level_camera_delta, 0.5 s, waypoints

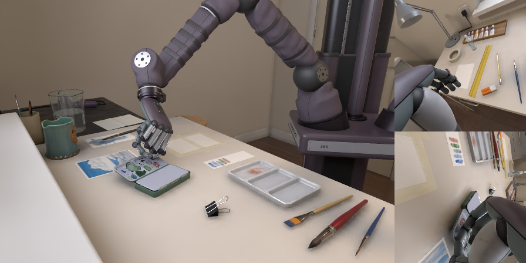R -142 316 699, -45 85 -29, 77 21 -60, 0, tips 17 33 121, 18 45 123, 7 36 70, -9 35 61, -22 34 55. L 476 133 506, 0 100 0, 16 0 99, 114, tips 15 24 137, 21 -109 141, 4 -109 141, -13 -110 136, -28 -111 118. Camera 338, 0 33 94, 100 0 0

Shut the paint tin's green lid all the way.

R508471494530500537500t500506498i501495498m500501496r499501497l499501498 L500500500500500500500
